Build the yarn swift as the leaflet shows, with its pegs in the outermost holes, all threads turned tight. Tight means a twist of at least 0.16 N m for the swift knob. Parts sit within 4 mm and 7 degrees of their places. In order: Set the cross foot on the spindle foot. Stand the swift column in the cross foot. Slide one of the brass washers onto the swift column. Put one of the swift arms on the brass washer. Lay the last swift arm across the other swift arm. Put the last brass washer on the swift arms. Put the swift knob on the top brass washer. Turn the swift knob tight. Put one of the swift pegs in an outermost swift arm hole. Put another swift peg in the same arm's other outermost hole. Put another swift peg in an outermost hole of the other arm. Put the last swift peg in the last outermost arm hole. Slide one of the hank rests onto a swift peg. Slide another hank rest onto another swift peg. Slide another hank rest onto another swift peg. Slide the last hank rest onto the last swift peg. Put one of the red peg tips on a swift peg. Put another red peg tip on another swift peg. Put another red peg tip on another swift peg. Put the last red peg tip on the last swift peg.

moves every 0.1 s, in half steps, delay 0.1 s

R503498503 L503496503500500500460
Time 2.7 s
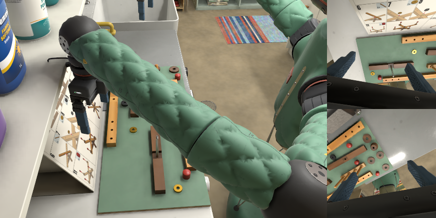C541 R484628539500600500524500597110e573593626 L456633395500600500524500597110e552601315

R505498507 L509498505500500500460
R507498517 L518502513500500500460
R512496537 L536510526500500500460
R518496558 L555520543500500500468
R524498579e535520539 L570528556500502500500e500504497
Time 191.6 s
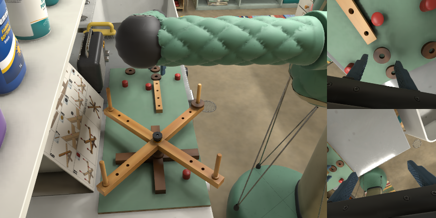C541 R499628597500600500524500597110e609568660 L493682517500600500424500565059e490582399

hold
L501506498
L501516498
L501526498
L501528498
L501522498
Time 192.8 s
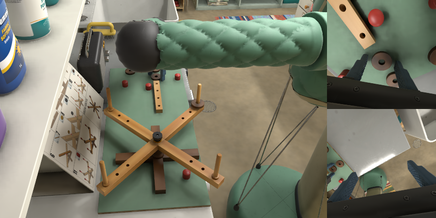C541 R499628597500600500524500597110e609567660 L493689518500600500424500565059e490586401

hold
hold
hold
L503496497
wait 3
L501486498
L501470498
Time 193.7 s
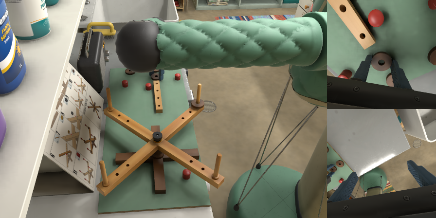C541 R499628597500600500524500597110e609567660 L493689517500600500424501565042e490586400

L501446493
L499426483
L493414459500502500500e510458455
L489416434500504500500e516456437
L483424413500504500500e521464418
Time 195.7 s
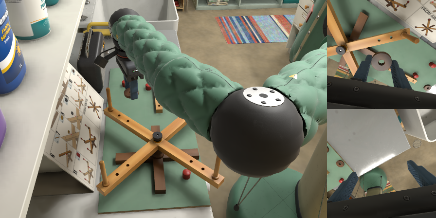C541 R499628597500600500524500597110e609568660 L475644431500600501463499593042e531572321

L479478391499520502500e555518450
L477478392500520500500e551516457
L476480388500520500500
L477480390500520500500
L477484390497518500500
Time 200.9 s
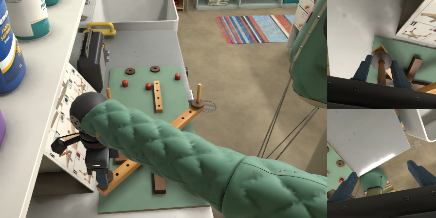C541 R499628597500600500524500597110e609568660 L462662369501600500493500600042e564587296

L502504501
L503504503
L504504501
L504504501
L503504500
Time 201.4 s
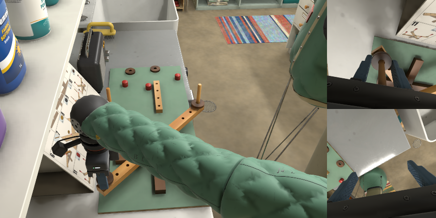C541 R499628597500600500524500597110e609568660 L462665369501600500493500600042e563587296

L502502501
L502500501
L502500501
hold
hold
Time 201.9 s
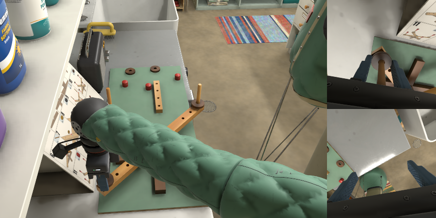C541 R499628597500600500524500597110e609568660 L462666369501600500493500600042e563587296

hold
L504496501499500502513
hold
hold
hold
hold
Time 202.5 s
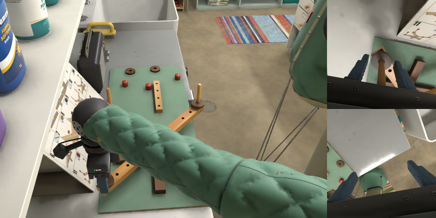C541 R499628597500600500524500597110e609568660 L462666369500600500493500600055e563587296

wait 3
L502484501
L502468501
L502440501
L504420501
L504412501e492480506
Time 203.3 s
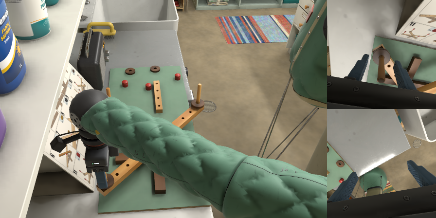C541 R499628597500600500524500597110e609568660 L462661369500600500493500600055e564587296

L505420504
L507432522
L516450543
L523472574
L528486596
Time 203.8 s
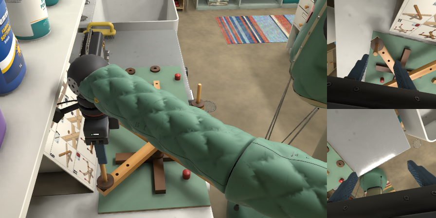C541 R499628597500600500525500597110e609568660 L464642375500600500493500600055e564584296

L530498611e437476538
L530506614e433472543
L529510616e428474549
L526512613503498500503e427478553
L523514613e423476560
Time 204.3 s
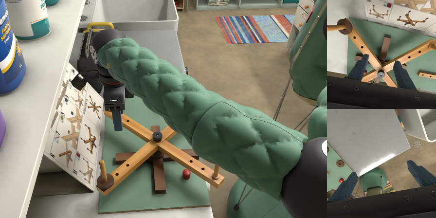C541 R499628597500600500524500597110e609568660 L470643404500600500493500600055e551578304

L520516613
L517518611
L516518612
L513520613500502500500e414486589
L512520614e415484593
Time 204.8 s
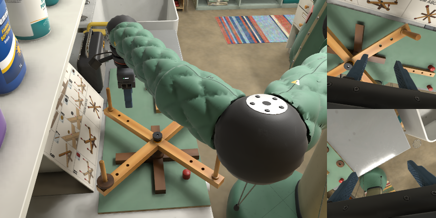C541 R499628597500600500524500597110e609568660 L474649433500600500493500600058e533574319

L509522611e419492599
L506522614e422498602
L503522612e426504606
L500522612e429506611
L499524613e434504615
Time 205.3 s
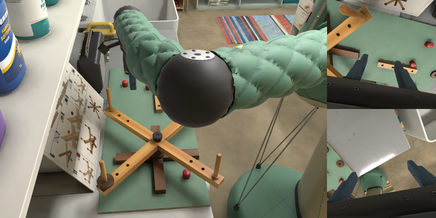C541 R499628597500600500524500597110e609568660 L475655463500600500493500600058e513571342

L497524609
L493524611
L490526608
L490530608e455522618
L487532609e460522625
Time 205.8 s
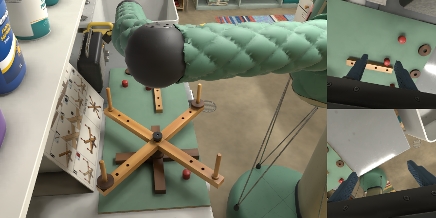C541 R499628597500600500524500597110e609568660 L472662492501600500493500600058e499573370

L486534604
L483536602
L481540598
L482542585e483540607
L486544568
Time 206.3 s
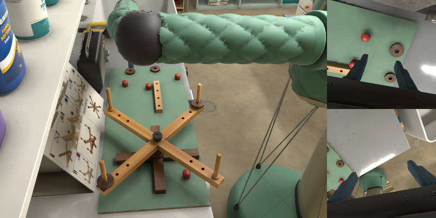C541 R499628598500600500524500597110e609568660 L468671517501600500493500600058e491579397

L489540546
L496532523
L498520509
L500508500
hold
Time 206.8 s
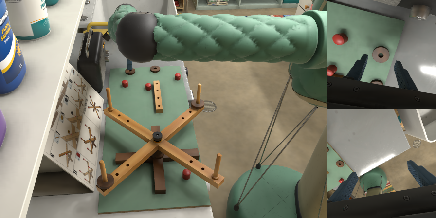C541 R499628597500600500524500597110e609567660 L465682529500600500493500600058e489585410

hold
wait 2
L501498496
L501498493
L501498493
hold
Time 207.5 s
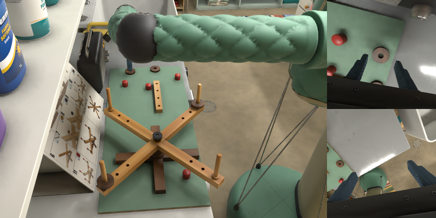C541 R499628597500600500525500597110e609568660 L465682529500600500493500600058e489586410

hold
L500504497
L500514497
L500524497
L501528498e499522523
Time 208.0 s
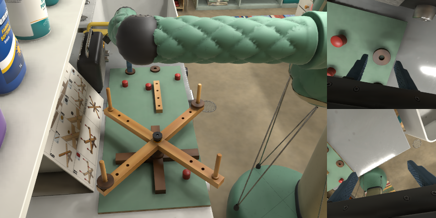C541 R499628597500600500524500597110e609568660 L465684528500600500493500600058e489587410

L501524498e499520523
L501512498
L503504497
hold
hold
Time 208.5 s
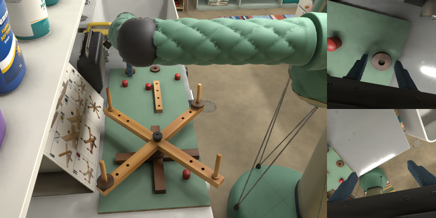C541 R499628597500600500524500597110e609568660 L465689528500600500493500600058e489589411

L501496498500500500479
hold
hold
hold
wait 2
L501486498
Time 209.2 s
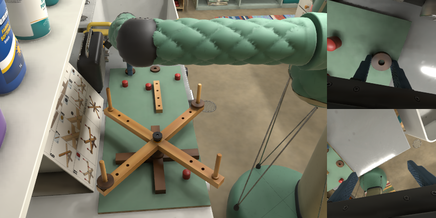C541 R499628597500600500524500597110e609568660 L465689528500600500493500600043e489589411

L501470498
L501448496
L501432490
L498422469e503464479
L496420444
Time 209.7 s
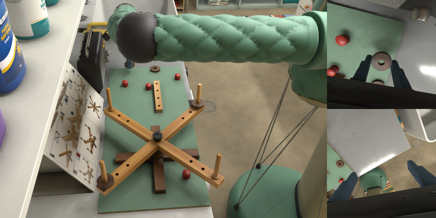C541 R499628597500600500524500597110e609568660 L465679527500600500493500600043e489585409

L492422424
L493434411
L491440401e515476425
L491446401
L490448399
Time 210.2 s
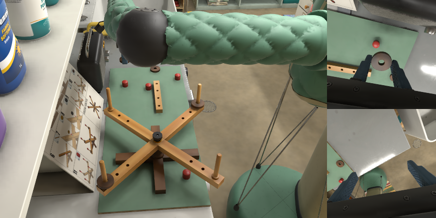C541 R499628597500600500524500597110e609568660 L463661506500600500493500600043e493574389

L492450397e524488420
L490454399e528486423
L489454394e530490423
L490456393e533494423
L490456393e536498423
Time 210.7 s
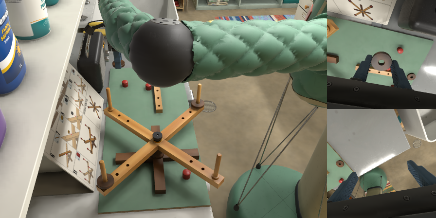C541 R499628597500600500524500597110e609568660 L460649480500600500493500600043e502568365

L489460394e536500428
L489464394e538500432
L490470399e537502439
L491480404e535508445
L493492422
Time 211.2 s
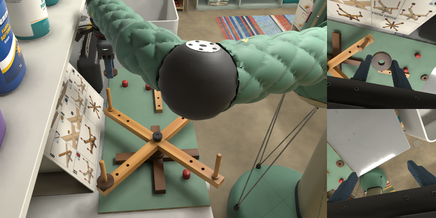C541 R499628597500600500525500597110e609568660 L457641453500600500494500600043e514567342

L495504439
L498512463
L500514482
hold
hold
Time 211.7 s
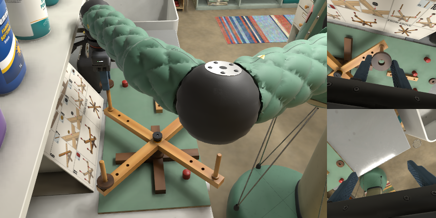C541 R499628597500600500524500597110e609568660 L456643441500600500493500600043e520570333

hold
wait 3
L503498500
L503498503
hold
hold
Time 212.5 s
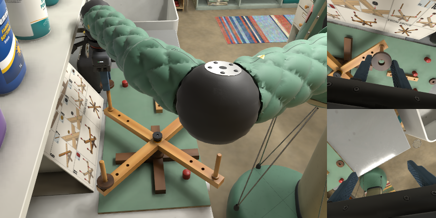C541 R499628597500600500524500597110e609568660 L456643442500600500493500600043e520570333

hold
L503504497
L504510498499500502500
L504514498
L503514500
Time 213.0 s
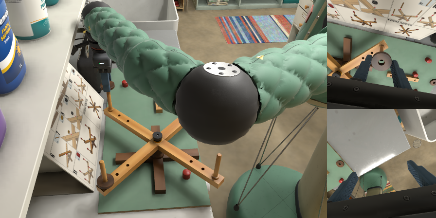C541 R499628597500600500524500597110e609568660 L457645442500600500493500600043e520570333

L501516498
L501514498
L501512498
L503510500
hold
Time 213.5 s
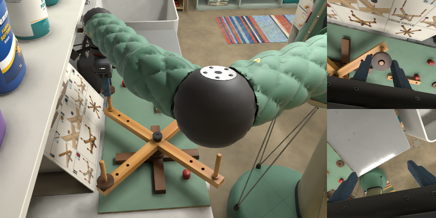C541 R499628597500600500524500597110e609568660 L456649442500600499493501600043e520572333

hold
hold
L501504498e491500511
L501514498e489504512
L501518498e488508514
L501522498e488512514
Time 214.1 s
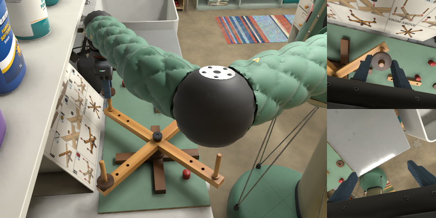C541 R499628597500600500524500597110e609568660 L456651442500600500493500600043e519572334

L501520498
L503522497
L504518498
L503516500
L503512500
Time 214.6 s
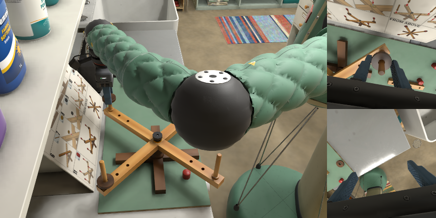C541 R499628597500600500524500597110e609568660 L456657442500600499493501600043e519575334

L501510498
L501510498
L501510498
L503508500
L503506500
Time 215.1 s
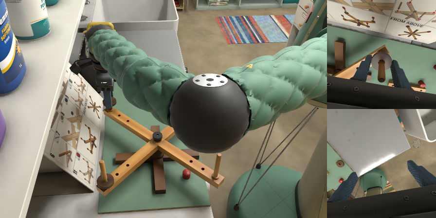C541 R499628597500600500524500597110e609568660 L456661442500600499493500600043e518576334

L503506500
L501506498
L501504498
L501504498
L503504500
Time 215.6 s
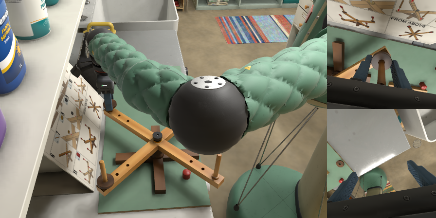C541 R499628597500600500524500597110e609568660 L456663442500600499493501600043e518577335

L503504500
L503504500
L501506498
L501506498
L501504498
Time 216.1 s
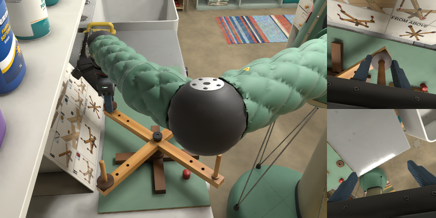C541 R499628597500600500524500597110e609568660 L456665442500600499493501600043e518578335

L503502500
L503500500
hold
L501498498
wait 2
L503498500500500500513
Le490496515
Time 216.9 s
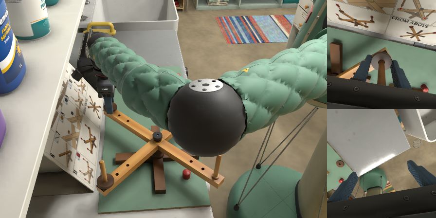C541 R499628597500600500524500597110e609568660 L456666442500600499493500600043e517579335

hold
hold
hold
hold
L501486498
L501470498
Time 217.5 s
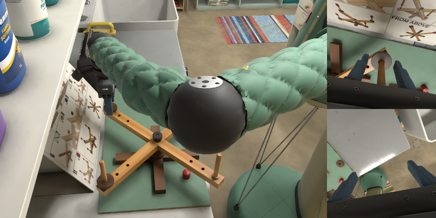C541 R499628597500600500524500597110e609568660 L456666442500600499493501600056e517578335

L501444498
L503422500
L505406504e499468507
L509406514e495462514
L517422539
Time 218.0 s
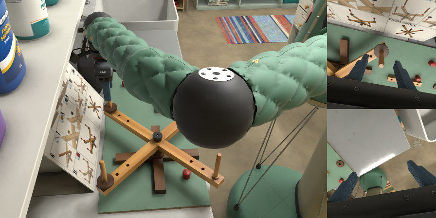C541 R499628597500600500524500597110e609568660 L457649442500600500493500600056e519573334

L528446565
L536476587
L541498599500500500503e451488577
L544514605e449490586
L543522599e450500587
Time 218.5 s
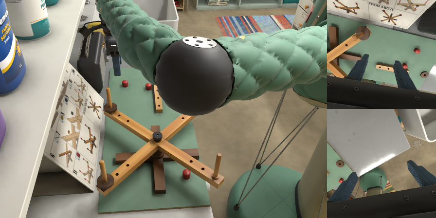C541 R499628597500600500524500597110e609568660 L464641462500600499493501600058e513566344

L543530599e451510590
L542534598e452514591
L542538595e455518594
L542538595e458518596
L542542595e461524596
